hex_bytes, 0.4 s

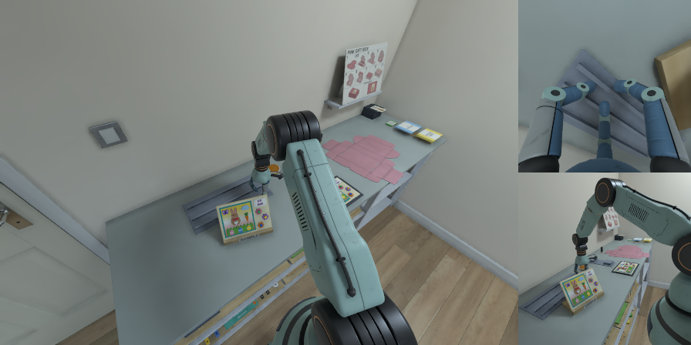R 11 711 632, 0 100 1, -69 1 -72, 32, tips 0 -24 146, 21 12 147, -21 12 146. Base. Camera 769, 0 68 73, 100 0 0

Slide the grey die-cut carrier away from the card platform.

4A7C477FF7FF80556AC5B800800800800800800800800800800800800
